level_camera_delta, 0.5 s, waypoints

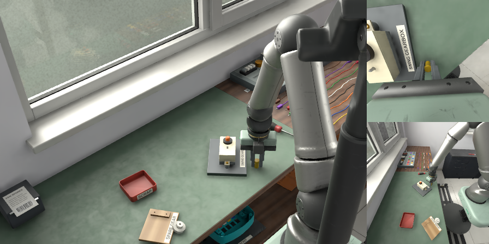R 187 1006 1060, 0 100 0, 99 0 -11, 15. Base. Camera 1026, -3 61 79, 100 6 0

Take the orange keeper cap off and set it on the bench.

R499494500500500500516
